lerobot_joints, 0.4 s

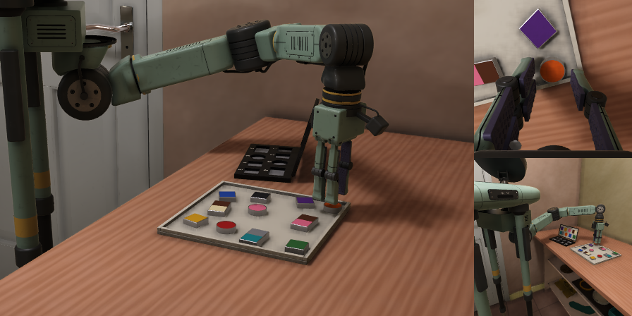R joints 2 106 86 78 75 98 -32, 655 -392 868, -1 1 -100, 76 65 0, 40. Torso joints 541. Base. Camera 297 -1476 1276, 16 94 -30, 99 -16 2
{"j1.pos": 2.1, "j2.pos": 105.8, "j3.pos": 86.0, "j4.pos": 77.9, "j5.pos": 75.0, "j6.pos": 97.9, "j7.pos": -31.7, "grip.pos": 33, "t1.pos": 541.1, "forward.pos": 0.0, "left.pos": 0.0, "turn_left.pos": 0.0}

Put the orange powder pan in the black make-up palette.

{"j1.pos": 1.8, "j2.pos": 105.1, "j3.pos": 86.5, "j4.pos": 78.9, "j5.pos": 75.5, "j6.pos": 97.0, "j7.pos": -32.2, "grip.pos": 33, "t1.pos": 541.1, "forward.pos": 0.0, "left.pos": 0.0, "turn_left.pos": 0.0}
